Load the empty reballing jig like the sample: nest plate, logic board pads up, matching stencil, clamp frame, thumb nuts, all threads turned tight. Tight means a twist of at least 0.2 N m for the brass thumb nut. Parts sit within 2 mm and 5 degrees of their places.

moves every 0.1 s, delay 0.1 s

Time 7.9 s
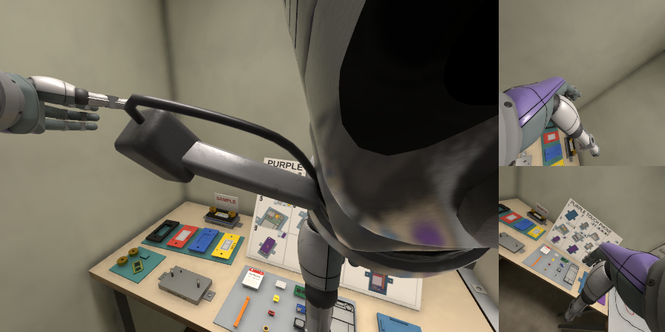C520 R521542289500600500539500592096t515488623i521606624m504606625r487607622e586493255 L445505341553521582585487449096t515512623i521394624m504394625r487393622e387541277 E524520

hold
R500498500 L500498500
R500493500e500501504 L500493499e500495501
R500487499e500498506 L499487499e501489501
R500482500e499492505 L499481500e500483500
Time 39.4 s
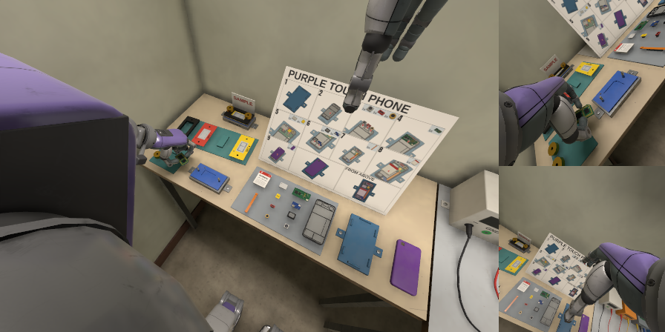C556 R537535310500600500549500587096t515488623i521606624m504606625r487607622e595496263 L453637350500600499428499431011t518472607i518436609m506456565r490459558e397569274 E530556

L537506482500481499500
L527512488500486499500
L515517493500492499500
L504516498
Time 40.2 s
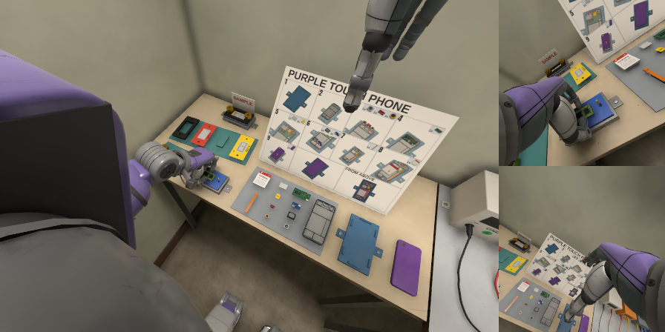C556 R537535310500600500549500587096t515488623i521606624m504606625r487607622e595496263 L470643341503600499452501412011t518472607i518436609m506456565r490459558e412588261 E530556

L500500500500500501500
hold
L499501500
L499502500
L500504500
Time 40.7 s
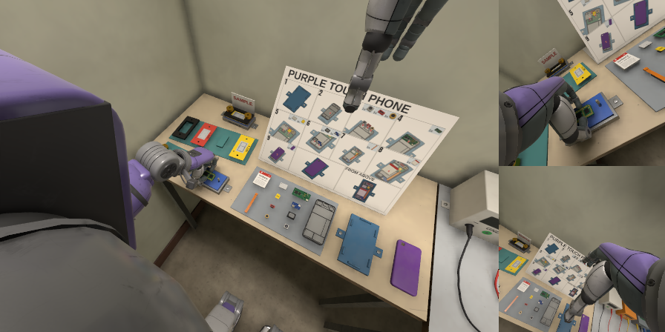C556 R537535310500600500549500587096t515488623i521606624m504606625r487607622e595496263 L470644341503600499452500412011t518472607i518436609m506456565r490459558e412588261 E530556

hold
hold
hold
Lt499499499i500503499
Lt499500500i500501500
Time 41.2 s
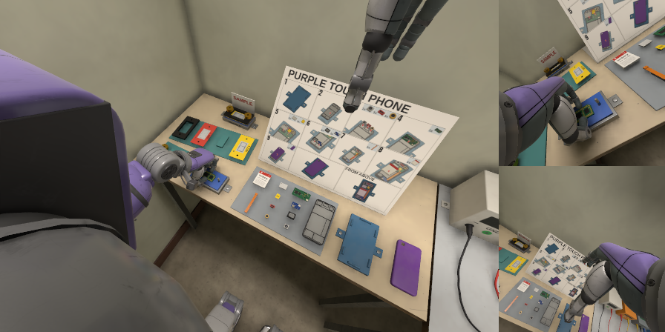C556 R537535310500600500549500587096t515488623i521606624m504606625r487607622e595496263 L470645341503600499452500412011t518472607i518436609m506456565r490459558e412588261 E530556

Lt500501500i500499500
Lt500502500i500498500
Lt500503500i500497500
Lt499505500i499494499m500500504r500501503
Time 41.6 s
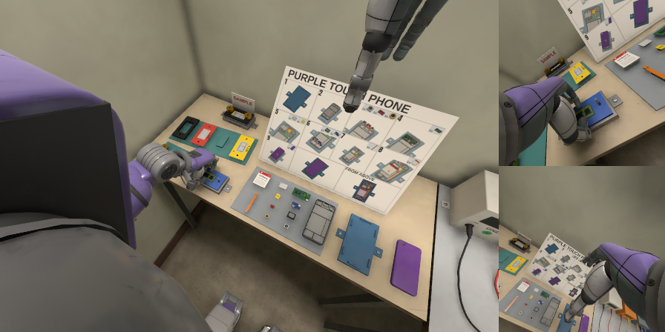C556 R537535310500600500549500587096t515488623i521606624m504606625r487607622e595496263 L470645341503600499452500412013t517474607i518435609m506456565r490459558e412588261 E530556

Lt500503500m500500506r500501505
Lm500500506r500501506
Lm500500505r500500505
hold
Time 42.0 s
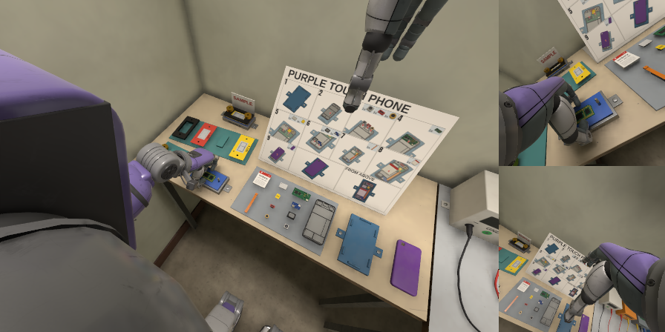C556 R537535310500600500549500587096t515488623i521606624m504606625r487607622e595496263 L470645341503600499452500412019t517477607i517429608m506456571r490460563e412588261 E530556

L500497500m500500502r500500502
L500493500
L500485500
L500477500
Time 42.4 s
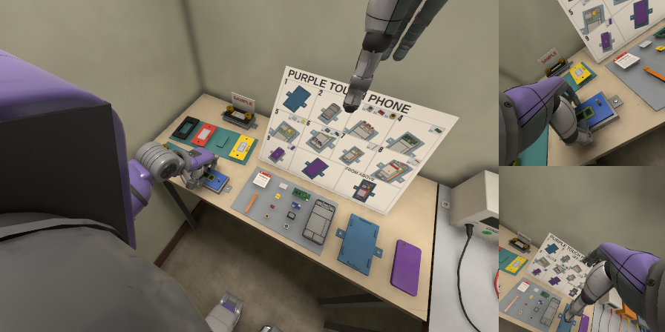C556 R537535310500600500549500587096t515488623i521606624m504606625r487607622e595496263 L470642341503600499452500412019t517477607i517429608m506457574r490460566e411587262 E530556

L500475500
L500479500499500500500
L500486500
hold
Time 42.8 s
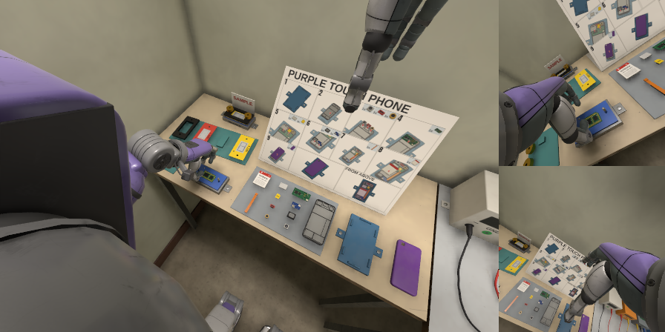C556 R537535310500600500549500587096t515488623i521606624m504606625r487607622e595496263 L470632341503600498452500412019t517477607i517429608m506457574r490460566e409585263 E530556

L500499500
hold
hold
L506500507500509501500t499505500i499495500
L513500515500520501500t498510504i498490504
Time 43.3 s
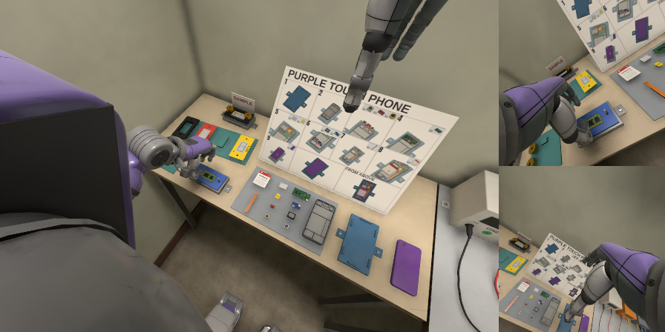C556 R537535310500600500549500587096t515488623i521606624m504606625r487607622e595496263 L470632341503600498452500412019t517477607i517429608m506457574r490460566e409585264 E530556

L519500522500529500500
L522501526501535500500e502481555
L523502530501539500500e515487555
L524504531501539500500e528496552
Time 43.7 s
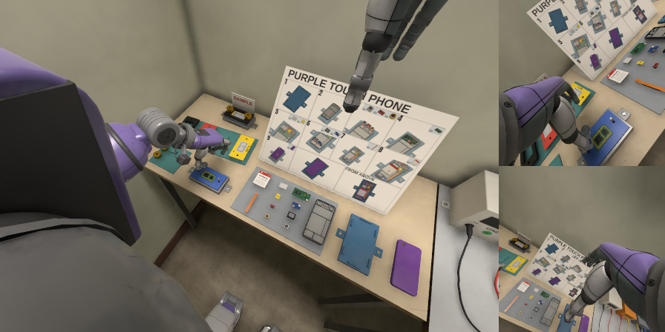C556 R537535310500600500549500587096t515488623i521606624m504606625r487607622e595496263 L479632351500600498417499444034t515487611i515419612m506457574r490460566e409577289 E530556

L524507530501539500500e540503547
L524510529501539500500
L524510529501538499500
L523512526501536499500
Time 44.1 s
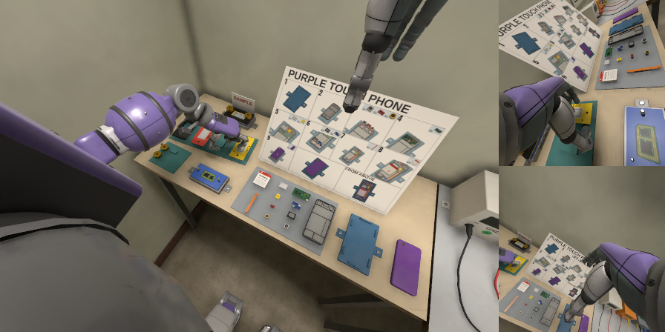C556 R537535310500600500549500587096t515488623i521606624m504606625r487607622e595496263 L488636363499600499400499492034t515487611i515419612m506457574r490460566e424578304 E530556

L518510521501528500500
L512507515501520500500
L506504508501511500500
L501502503
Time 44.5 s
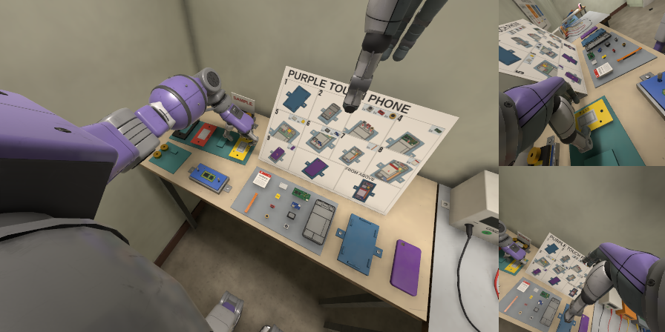C556 R537535310500600500549500587096t515488623i521606624m504606625r487607622e595496263 L496640372500600499408501538034t515487611i515419612m506457574r490460566e449574320 E530556

hold
hold
L500507500
L500514500
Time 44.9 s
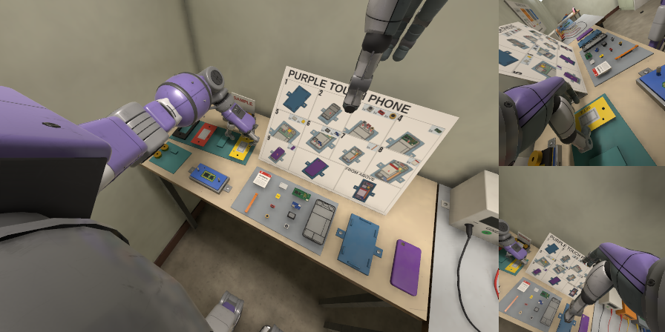C556 R537535310500600500549500587096t515488623i521606624m504606625r487607622e595496263 L496641373500600500408500539034t515487611i515419612m506457574r490460566e450574320 E530556

L500515500
L500512500501500500500
L500509500
L499506500
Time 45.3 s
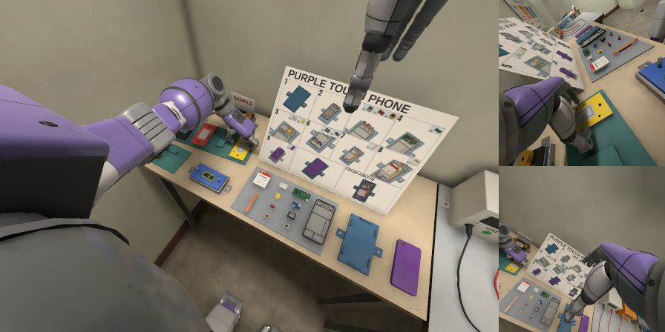C556 R537535310500600500549500587096t515488623i521606624m504606625r487607622e595496263 L496646372500600500408500539034t515487611i515419612m506457574r490460566e453574320 E530556

L500503500
hold
hold
hold
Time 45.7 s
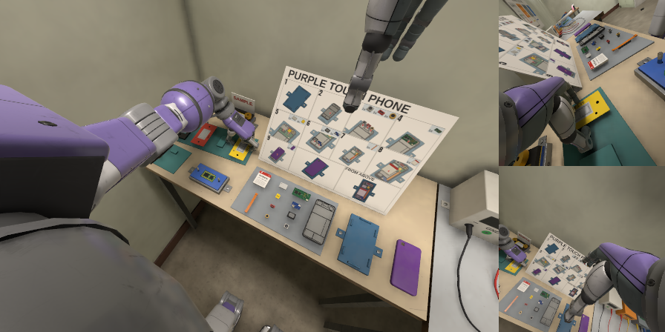C556 R537535310500600500549500587096t515488623i521606624m504606625r487607622e595496263 L496648372500600501408500539035t515487611i515419612m506457574r490460566e454575320 E530556

Lt501495496i501505496
L500500500499500500500
Lt500499499i500499500
Lt499500502i500501501
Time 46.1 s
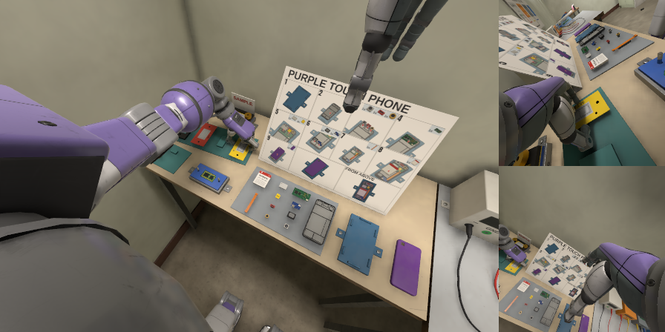C556 R537535310500600500549500587096t515488623i521606624m504606625r487607622e595496263 L496648372500600500408500539030t516484608i516421609m506457574r490460566e455574321 E530556

Lt499498502i501505501m500500497r500500497
Lt500494499i501507498
L500499500m500500497r500500497
L500497500m500500497r500500497
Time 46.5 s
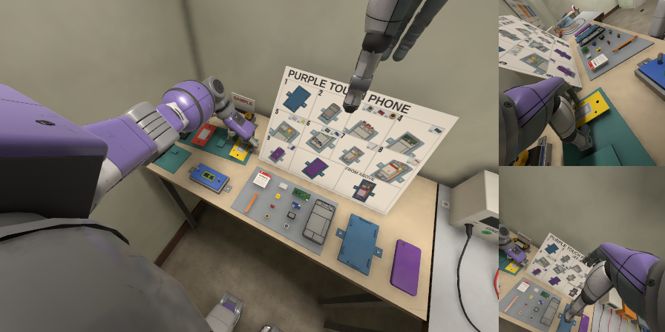C556 R537535310500600500549500587096t515488623i521606624m504606625r487607622e595496263 L496648372500600500408500539028t515483610i516424610m506456572r490460564e455574321 E530556

L500494500t501496497i501504497m500500497
L500489500t501502498i500498499m500500504r500500504
L500488500
hold
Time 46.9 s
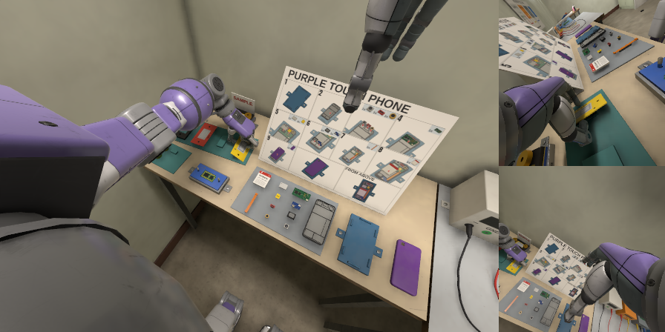C556 R537535310500600500549500587096t515488623i521606624m504606625r487607622e595496263 L496644372500600500408500539022t516479606i517427607m506457571r490460564e452574320 E530556

hold
L500500500
Lt499504501i499496500
Lt499507505i499492506
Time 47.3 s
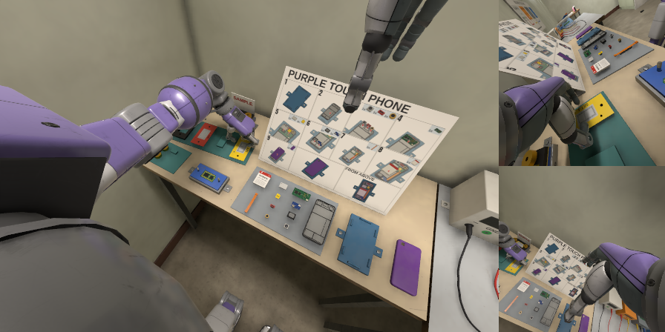C556 R537535310500600500549500587096t515488623i521606624m504606625r487607622e595496263 L496643372500600500408500539027t516482606i516424607m506456574r490460566e451574320 E530556

L501500499500499500500
L502500498t499504504
L501501498t500502502
L500505499t500501502
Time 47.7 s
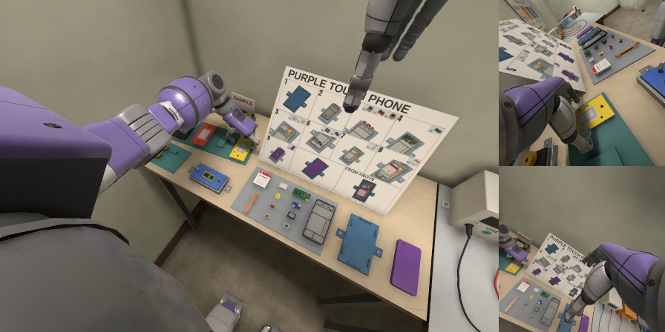C556 R537535310500600500549500587096t515488623i521606624m504606625r487607622e595496263 L497643372500600500407500538037t515488612i515417613m506456574r490460566e451575320 E530556

L500508500
L500508500
L500507500
L500505500
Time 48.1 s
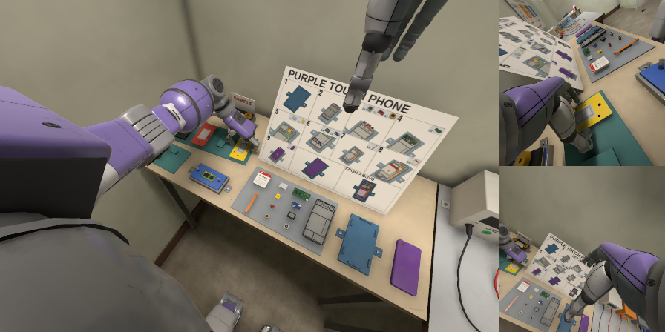C556 R537535310500600500549500587096t515488623i521606624m504606625r487607622e595496263 L497647372500600500407500538037t515489613i515417613m506456574r490460566e453575320 E530556

L500504500
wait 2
Lt500499499i500501499
Lt501494493i501506494
hold
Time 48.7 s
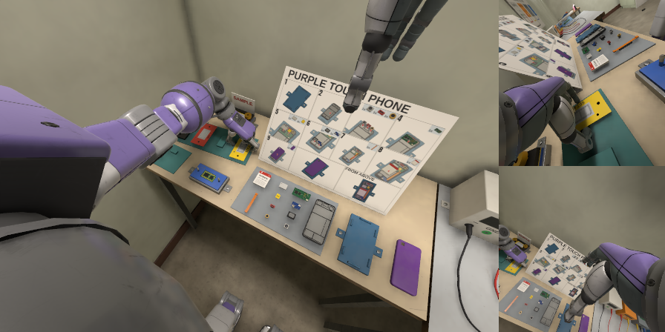C556 R537535310500600500549500587096t515488623i521606624m504606625r487607622e595496263 L497648372500600500407500538037t516489613i515417613m506456574r490460566e454575320 E530556

Li500505496
Lt499501503i500500502
Lt499499503i500504501m500500498r500500498
Lt499498503m500500497r500500497
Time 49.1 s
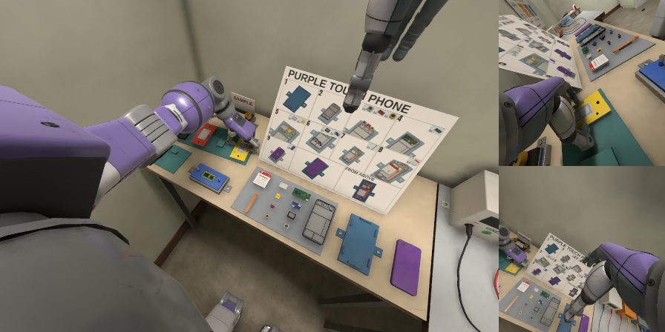C556 R537535310500600500549500587096t515488623i521606624m504606625r487607622e595496263 L497648372500600500407500538030t516484608i516422608m506456574r490460566e454575320 E530556

Lt499497500i500503499m500500497
Lm500500497r500500497
Lm500500497r500500497
Lt500498500m500500497
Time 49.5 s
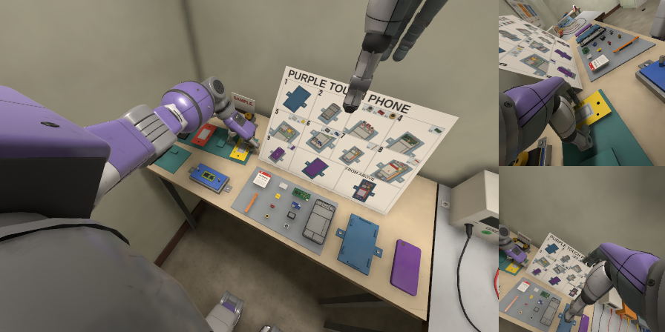C556 R537535310500600500549500587096t515488623i521606624m504606625r487607622e595496263 L497647372500600500407500538030t516484610i516422609m506456570r490460562e454575320 E530556

Lm500500497r500499498
L500499500
L500497500
L499492500r500499499
